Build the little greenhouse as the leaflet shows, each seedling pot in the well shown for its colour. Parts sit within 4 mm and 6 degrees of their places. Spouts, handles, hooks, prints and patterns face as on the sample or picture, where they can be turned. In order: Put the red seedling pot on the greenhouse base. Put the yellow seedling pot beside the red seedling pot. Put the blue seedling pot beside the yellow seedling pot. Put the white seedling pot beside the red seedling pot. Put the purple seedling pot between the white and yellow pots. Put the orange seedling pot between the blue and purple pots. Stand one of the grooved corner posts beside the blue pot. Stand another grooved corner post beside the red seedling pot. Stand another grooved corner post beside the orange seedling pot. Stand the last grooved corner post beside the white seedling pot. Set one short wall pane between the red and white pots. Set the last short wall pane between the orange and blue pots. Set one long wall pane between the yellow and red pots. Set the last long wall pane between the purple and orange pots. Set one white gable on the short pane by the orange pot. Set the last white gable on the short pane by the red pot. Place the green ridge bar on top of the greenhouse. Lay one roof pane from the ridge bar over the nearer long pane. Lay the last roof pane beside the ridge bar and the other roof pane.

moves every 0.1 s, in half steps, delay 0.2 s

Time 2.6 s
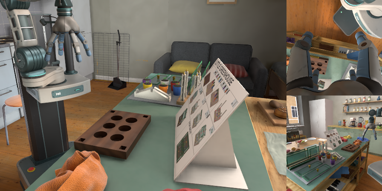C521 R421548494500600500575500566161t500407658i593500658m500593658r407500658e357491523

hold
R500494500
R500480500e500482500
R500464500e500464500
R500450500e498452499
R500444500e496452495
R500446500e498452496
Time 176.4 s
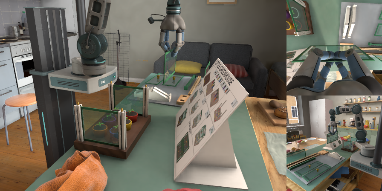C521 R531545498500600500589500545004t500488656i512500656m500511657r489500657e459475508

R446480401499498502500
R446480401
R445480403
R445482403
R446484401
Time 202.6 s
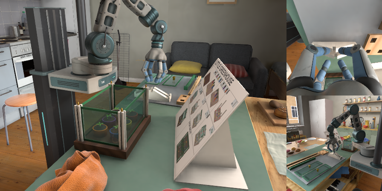C521 R515586536492598480540484410041t500470657i530500657m500530657r470500657e469476526

R500554500
R500550500
R500536500
R500516500
R498504499
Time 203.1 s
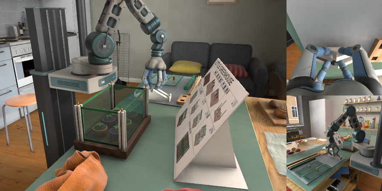C521 R514598536492597479540484410041t500470657i530500657m500530657r470500657e476480530

hold
R500500500t500504500i495500500m500495500r505500500
hold
Rt500504500i495500500
Rt500504500i495500500m500495500r505500500
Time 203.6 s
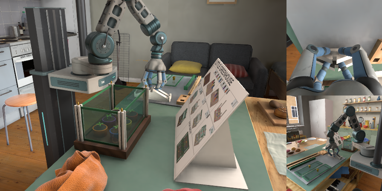C521 R514599536492598480540484410037t500472657i528500657m500528657r472500657e477480530

Rt500504500i499500500m500500501r505500500
Rt500503499i494500498m500495498r505500498
Rt500509495i483500492m500483492r516500492
Rt500516491i473500485m500473485r526500485
Rt500518491i471500484m500472484r527500484
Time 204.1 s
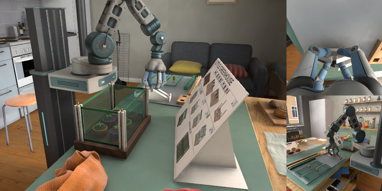C521 R514599536492598480540484410030t500475657i525500658m500525658r476500658e477480530

Rt500516492
Ri473500484
Rr525500486
hold
R500496500
R502486504
R504470508
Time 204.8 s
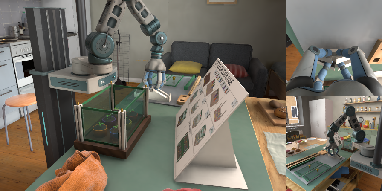C521 R514599536492598480540484410026t500477656i522500657m500522656r478500656e477480530

R504446508
R502428501
R496420485
R490420466500500503500
R484424444502500504500
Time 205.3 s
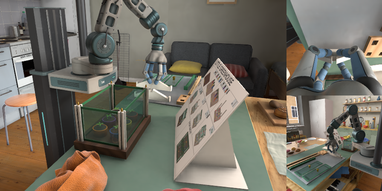C521 R515589537492598480540484410026t500477656i522500657m500522656r478500656e471477528

R477430426503500502500
R473438415503500502500
R470446409503500502500
R470452406503498502500
R468458402503498502500
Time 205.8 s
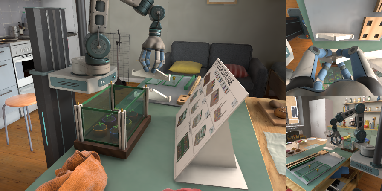C521 R510569522491598482540487409026t500477656i522500657m500522656r478500656e455473516

R466462401503498502500
R468466402
R466468401503498500500
R465472400
R463476398501498498500
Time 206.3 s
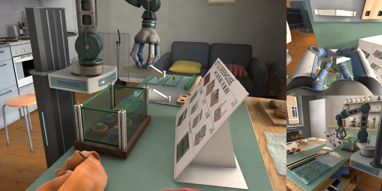C521 R501558494490599486542492410026t500477656i522500657m500522656r478500656e441473510

R463480398501498498500
R463482398
R461486397500498497500e489502477
R460488399e490502473
R457490399498498499500
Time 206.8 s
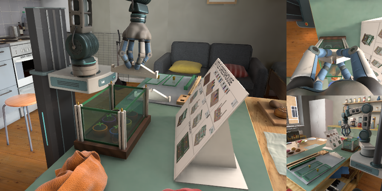C521 R491552467492599489544494410026t500477656i522500657m500522656r478500656e435473506

R460494399497498498500
R460496399497498498500
R459496398498498499500
R459498398498498499500
R460502399497498498500
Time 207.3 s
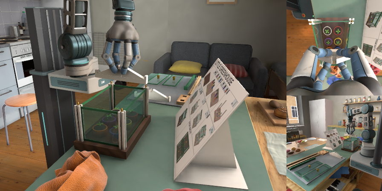C521 R481550440494599488545492411026t500477656i522500657m500522656r478500656e434474499

R459506400
R463512408
R470520423498498499500
R481526449
R489526472
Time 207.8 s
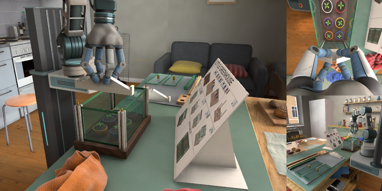C521 R471551417496599488546491412026t500477656i522500657m500522656r478500656e437478485

R497516490
hold
hold
hold
hold
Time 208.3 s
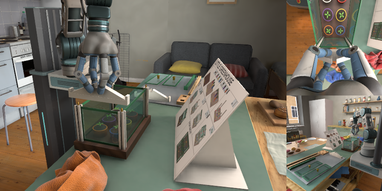C521 R468556409496599487547491412026t500477656i522500657m500522656r478500656e437480480

R502510501
R500518503500502500500
R502520501
R500516500
R500514500
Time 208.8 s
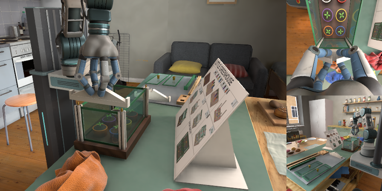C521 R468558410496599487546491412026t500477656i522500657m500522656r478500656e437480480

R500514500
R500512500
R499510502500498500500
R500506500
hold
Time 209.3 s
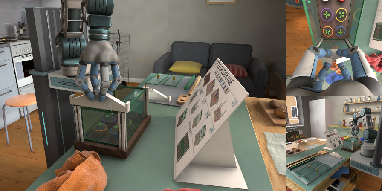C521 R468562410496599487546491412026t500477656i522500656m500522656r478500656e437481479

hold
Rt500508497i485500493m501486494r513500494
Rt500501500i500500501m500501500r500500499
Rt500498500i502500500m500502500r498500500
Rt500496500i504500500m500504500r496500500
R500502500t500492500i508500499m500507500r493500500
Rt500491501i510500500m500509500r491500501
Ri507500500
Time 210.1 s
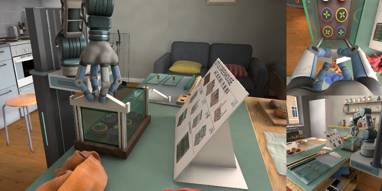C521 R468562410496599487547490412031t500475656i525500657m500525657r475500656e437481479

Rt500498501m500504501r496500501
Ri500500501m500501501
hold
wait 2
R500486500
R500470500
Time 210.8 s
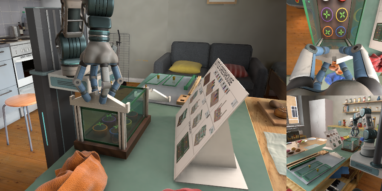C521 R468562410496599487547490412048t500467657i533500658m500533658r467500657e437481479

R500456503
R502452507e496496509
R509458522e493494517
R515470541501502498500
R526486569504502495500
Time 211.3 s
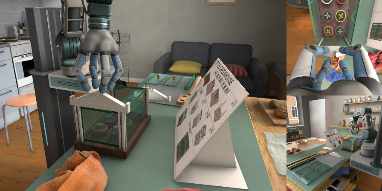C521 R469553411496599487547490412047t500467657i533500658m500533658r467500657e437480481

R534498589503500492500
R535508598506500492500
R538514600506502492500
R540518601508502493500
R539520603506502495500
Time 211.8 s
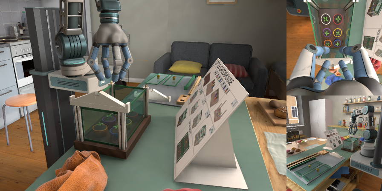C521 R476552431501599489545490411047t500467657i533500658m500533658r467500657e432475492

R537522602507502498500
R538524600506502499500
R541524600506502499500
R540524601506504499500
R538524600506504502500
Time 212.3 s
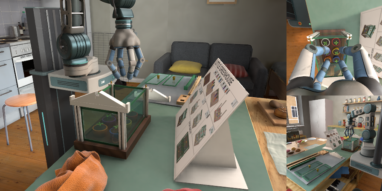C521 R486557457504600493543492410047t500467657i533500658m500533658r467500657e428473502

R538526600506502502500
R539526598504502501500e513500502
R537526599504502501500
R537528599504502501500
R539530598504502501500
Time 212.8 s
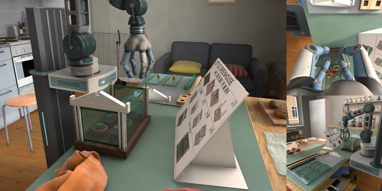C521 R496564481503600496541495409047t500467657i533500658m500533658r467500657e430473506

R539530598504502501500
R536532596503502502500
R537538594502502501500
R535544590502502501500
R528550577
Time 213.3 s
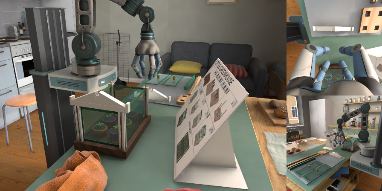C521 R506572509501600499539498408047t500467657i533500658m500533658r467500657e441473508

R522552561503500500500
R514546538503500500500
R507536518
R502520504
hold
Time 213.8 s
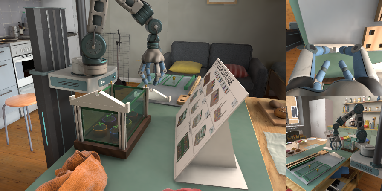C521 R512585525500600500538500407047t500467657i533500658m500533658r467500657e457474514

hold
hold
hold
R500512500
R500528500
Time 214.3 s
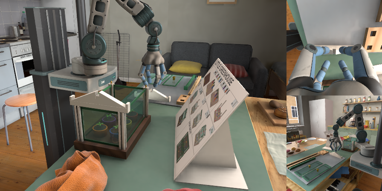C521 R512587526500600500538500407047t500467657i533500658m500533658r467500657e459474515

R500546500
R500556500
R498550499
R498534499
R498516499
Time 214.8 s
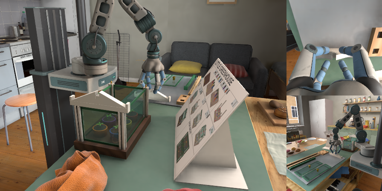C521 R512595526500600500538500407047t500467657i533500658m500533658r467500657e465476516

R500506500
hold
Rt500505500i494500500m500494500r505500500
hold
Rt500505500i494500500m500494500r505500500
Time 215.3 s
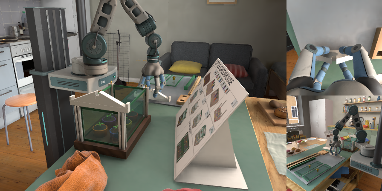C521 R512600526500600500538500407047t500467657i533500658m500533658r467500657e469477517

Rt500505500i494500500m500494500r505500500
Rt500505500i494500500m500494500r505500500
Rt500505500i494500500m500494500r505500500
Rt500501500i499500499m500499499r505500500
Rt500504498i493500497m500493497r505500498
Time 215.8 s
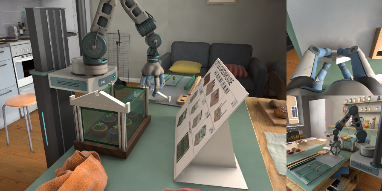C521 R512600526500600500538500407031t500475658i524500658m500525658r474500658e469477517

Rt500511494i482500491m500482491r516500492
Rt500518491i471500485m500472485r525500486
Rt500519490i469500482m500469482r528500483
Rm500470483
Rr527500484
